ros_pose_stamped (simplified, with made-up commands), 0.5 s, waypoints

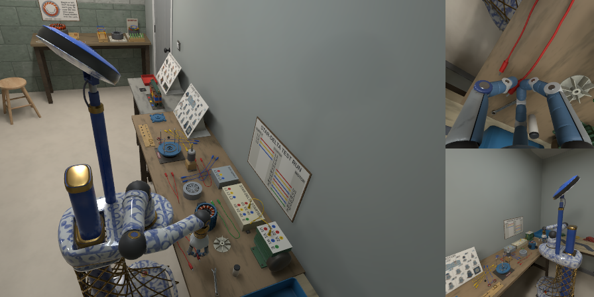R 286 -220 69, -1 -1 -100, 99 16 -1, 4, tips 0 -13 145, 5 6 142, -6 7 143. Base. Camera -45 -969 1302, 37 72 -59, 92 -38 11
pose: {position: {x: 0.2862, y: -0.2204, z: 0.0687}, orientation: {x: -0.647, y: -0.762, z: 0.008, w: 0.001}}
gripper: {position: 0.0040}
thumb: {thumb_x: 0.0000, thumb_y: -0.0129, thumb_z: 0.1450}
index: {index_x: 0.0053, index_y: 0.0058, index_z: 0.1423}
middle: {middle_x: -0.0060, middle_y: 0.0069, middle_z: 0.1427}
base: {forward: 0.0000, left: 0.0000, turn_left: 0.000}

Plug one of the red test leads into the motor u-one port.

pose: {position: {x: 0.3104, y: -0.2438, z: 0.1799}, orientation: {x: -0.803, y: -0.596, z: -0.020, w: -0.004}}
gripper: {position: 0.0150}
thumb: {thumb_x: 0.0000, thumb_y: 0.0096, thumb_z: 0.1315}
index: {index_x: -0.0153, index_y: -0.0088, index_z: 0.1249}
middle: {middle_x: 0.0160, middle_y: -0.0092, middle_z: 0.1239}
